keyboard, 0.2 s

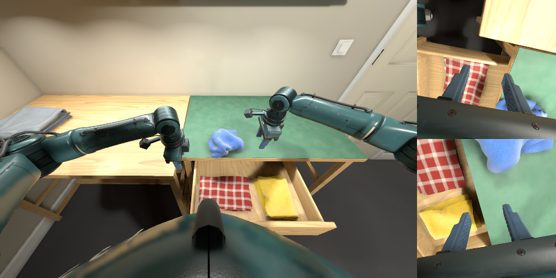R 219 423 414, -2 99 15, 1 -15 99, 51. L -108 435 324, 1 99 14, 1 -14 99, 51. Base. Head 0 45. Camera 1315, 0 71 71, 100 0 0

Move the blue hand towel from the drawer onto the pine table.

R> a11 f5 w8 j1 z3 L> d26 f3 w17 l1
